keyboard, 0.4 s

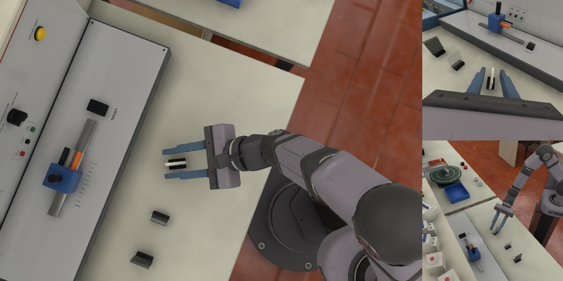R -88 923 20, -80 59 -9, -11 1 99, 42. Camera 970, 0 100 8, 100 0 0

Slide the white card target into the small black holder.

> d1 f1 l1 x40
